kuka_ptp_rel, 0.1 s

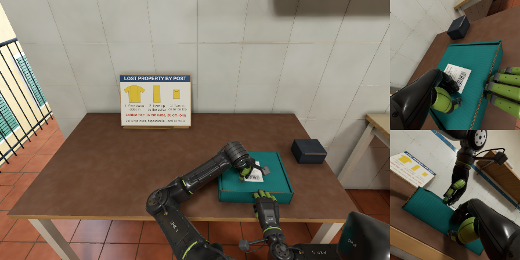R joints 63 -2 -100 107 -25 -88 91, 426 191 848, 71 30 -64, 59 24 77, 24, tips 15 27 124, 21 67 125, 4 66 125, -13 67 121, -28 69 109. L joints 58 54 -40 113 61 -89 27, 493 257 889, -3 5 -100, -96 27 5, 17, tips 15 -31 124, 21 -63 126, 4 -63 125, -13 -64 122, -28 -66 109. Torso joints 292. Base. Camera -127 211 1572, 74 31 -60, 39 -92 -1

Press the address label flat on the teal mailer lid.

R: GRIP(24.7)
L: PTP_REL {A1 -0.29, A2 0.36, A3 0.14, A4 1.16, A5 0.11, A6 -0.25, A7 0.78}
